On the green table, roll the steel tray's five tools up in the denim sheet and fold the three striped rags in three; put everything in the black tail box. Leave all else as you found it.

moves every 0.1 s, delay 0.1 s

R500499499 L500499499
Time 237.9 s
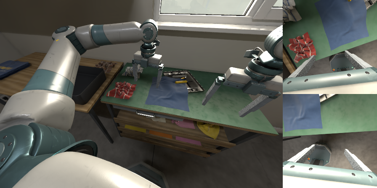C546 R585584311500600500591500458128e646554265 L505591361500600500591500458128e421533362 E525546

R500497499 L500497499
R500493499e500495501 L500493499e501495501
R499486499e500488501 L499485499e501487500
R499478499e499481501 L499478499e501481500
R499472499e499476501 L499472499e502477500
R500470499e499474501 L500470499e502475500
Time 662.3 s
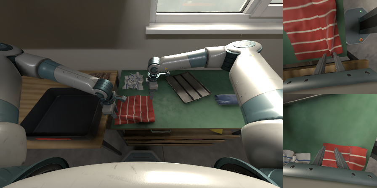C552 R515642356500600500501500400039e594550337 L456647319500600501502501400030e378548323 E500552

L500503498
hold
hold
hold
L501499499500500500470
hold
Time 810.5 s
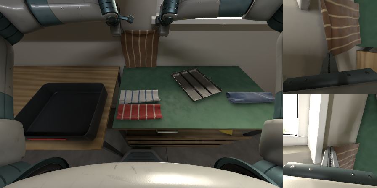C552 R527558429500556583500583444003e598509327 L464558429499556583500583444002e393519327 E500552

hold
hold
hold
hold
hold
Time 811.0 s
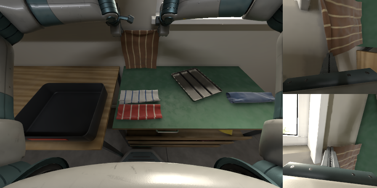C552 R527558429500556583500583444003e598509327 L464558429499556583500583444002e393519327 E500552

hold
hold
hold
hold
hold
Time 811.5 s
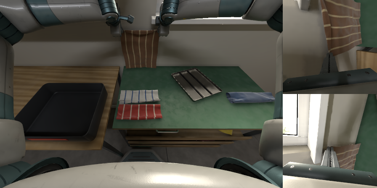C552 R527558429500556583500583444003e598509327 L464558429499556583500583444002e393519327 E500552

hold
R501505496499500500500 L500505496500500500500
R501512492498500500500 L500510492499500500500
R501516483496500500500 L500515483497500500500
R501515474495500500500 L500515474496500500500
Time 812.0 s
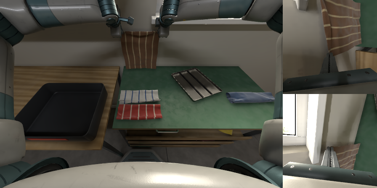C552 R527560428500557582500582443003e598510327 L464560428500557582500582443002e392520327 E500552

R500512465493500500500 L500512466493500500500
R500509461492500500500e507493494 L500510461491500500500
R500509460490500500500e506491493 L501509460490500500500
R500511461489500500500 L500511460488500500500
R500515462487500500500 L500515462487500500500e496495496
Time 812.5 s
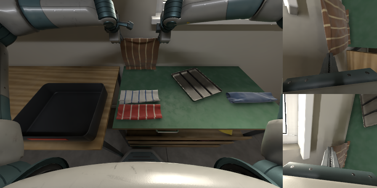C552 R527566414499565576500576435003e602508325 L465566414500565576500576435002e389520325 E500552

R500520463486500500500 L500519463486500500500e498495497
R500523464485500500500 L500523464485500500500e499499499
R500525465484500500500 L500525465484500500500
R500526465482500500500 L500527465482500500500
R499527466481500500500 L500528466481500500500
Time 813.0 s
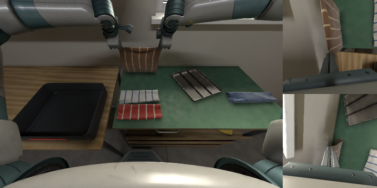C552 R527575400499579561500561421003e604507324 L464574400500579562500562421002e387518324 E500552

R500528466480500500500 L500529467480500500500
R500529467481500500500 L500529467481500500500
R500529468481500500500 L500528467481500500500
R500529468482500500500 L501528468482500500500
R500529468483500500500e496512507 L501528468483500500500
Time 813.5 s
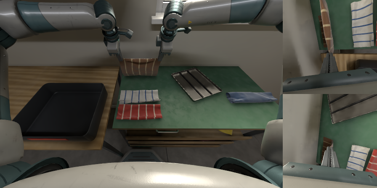C552 R527587387500592538500538408003e604511325 L464587387500592539501539408002e387521325 E500552

R500528469484500500500 L500529469484500500500
R500528469484500500500 L500528469484500500500e503512505
R500528469484500500500 L500529470484500500500
R500528470485500500500 L500528470485500500500
R500528470486500500500 L500529470486500500500
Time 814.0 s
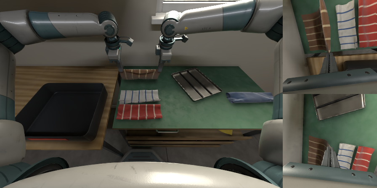C552 R527600373500599515500515401003e603517328 L465600373500599515501515401002e388527327 E500552

R500528470487500500500 L500528470487500500500
R500527470488500500500 L500527470488500500500
R500525473489500500500 L500525473489500500500
R500522476491500500500 L500521476490500500500
R500517481493500500500 L500517481492500500500
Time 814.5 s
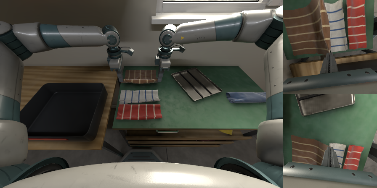C552 R527610363500600499500499400003e603523330 L465610363500600500501500400002e387533328 E500552

R500512485494500500500 L500512486494500500500
R500507490 L500507491
hold
hold
hold
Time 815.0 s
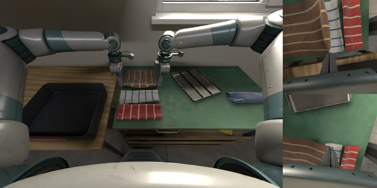C552 R527614359500600493500493400003e603527331 L465615359500600493501493400002e387537329 E500552

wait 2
R500499495 L500499494
R500499490 L500499489e499497499
R500499486 L499499485
R500499485 L499498484
R500499488 L499499488499500501500
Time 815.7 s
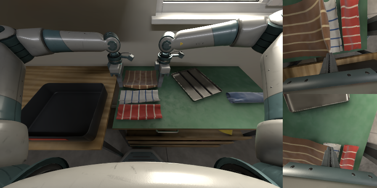C552 R527614355500600493500493400003e604526330 L465614355500600494501494400002e386536328 E500552

hold
hold
hold
R501500504499500500500e496501502 L501500503499500500500
R500501509497500500500e495502503 L501500508498500500500
